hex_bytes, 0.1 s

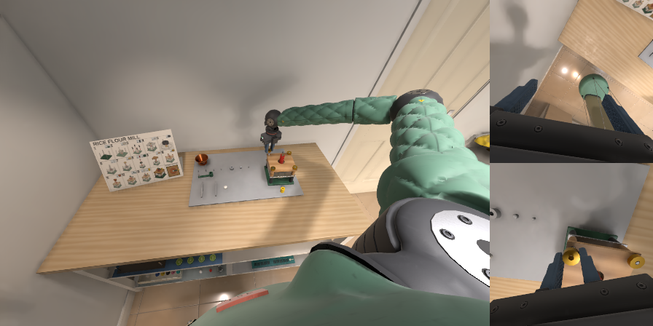R 146 632 744, 0 100 0, 89 0 46, 27. L -731 177 147, 0 100 0, 90 0 44, 110. Base. Head -26 45. Camera 811, 0 71 71, 100 0 0

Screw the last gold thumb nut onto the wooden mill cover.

802804807800800800FEF806800802800800800000800800800800800
